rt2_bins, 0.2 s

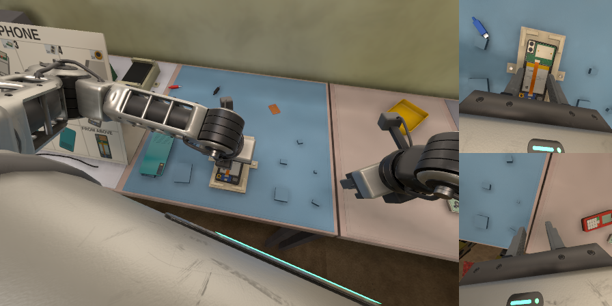R 361 -167 93, 30 5 -95, 62 -77 15, 40. L 341 117 42, 32 5 -95, 14 -99 0, 47. Base. Head 22 60. Camera 102 25 501, 46 19 -87, 38 -93 0

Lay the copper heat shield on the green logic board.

0 128 128 128 128 128 128 162 143 124 134 127 130 111 128 128 128 128 128 128
